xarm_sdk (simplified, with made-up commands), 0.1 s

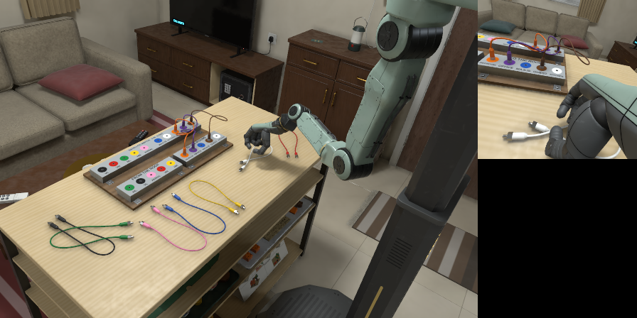R 555 -111 51, 7 38 -92, 98 -22 -1, 7, tips 22 38 129, 24 76 130, 8 52 89, -13 48 80. Base. Camera -179 964 931, 49 -65 -58, -76 -64 9
arm.set_servo_cartesian([555.3, -111.1, 50.9, -179.1, -22.8, 77.1])
arm.set_gripper_position(53)
arm.move_thumb(22.3, 37.8, 128.6)
arm.move_index(23.6, 75.6, 130.4)
arm.move_middle(8.2, 52.4, 89.1)
arm.move_ring(-13.2, 48.4, 79.9)
base.move(0.0, 0.0, 0.0)

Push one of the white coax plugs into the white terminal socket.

arm.set_servo_cartesian([552.8, -90.9, 45.0, -180.7, -25.4, 86.1])
arm.set_gripper_position(48)
arm.move_index(24.1, 74.8, 130.3)
arm.move_middle(8.1, 52.2, 88.7)
arm.move_ring(-13.2, 48.4, 80.0)
